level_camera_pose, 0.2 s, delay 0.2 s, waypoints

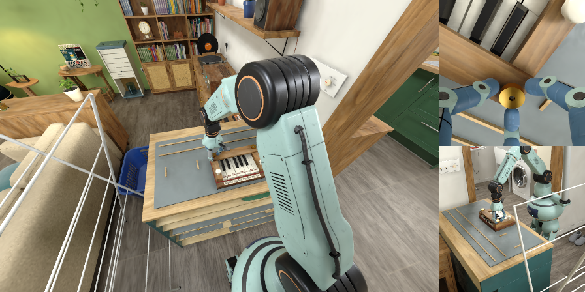R -31 597 466, 0 100 0, -96 0 -29, 33, tips 0 -24 147, 22 12 146, -21 12 146. Base. Head -14 49. Camera 687, 0 75 66, 100 0 0
R492649366500600500404500471033t500500500i500500500m500500500 B500500500 E500500

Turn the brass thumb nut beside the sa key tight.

R492649367500600500429500430034
